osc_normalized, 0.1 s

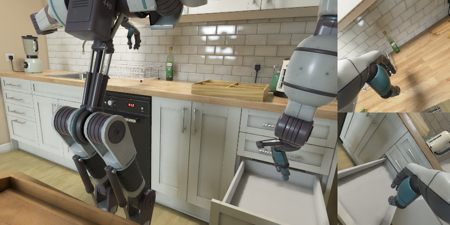R 193 -648 725, 16 -24 -96, 95 29 9, 29, tips 21 33 153, 30 83 155, 6 82 154. L 620 349 1182, -1 0 -100, -100 0 1, 45, tips 21 -25 153, 30 -91 155, 6 -90 154. Base. Camera -654 -606 1128, 86 45 -25, 47 -88 3

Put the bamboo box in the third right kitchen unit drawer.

[0.078, -0.002, 0.018, -0.031, 0.017, 0.037, 0.52, 0.000, 0.000, 0.000, 0.000, 0.000, 0.000, 0.000, 0.000, 0.000, 0.000, 0.000, 0.000, 0.000, 0.000, 0.000, 0.24, 0.000, 0.000, 0.000, 0.000, 0.000, 0.000, 0.000, 0.000, 0.000, 0.000, 0.000, 0.000]
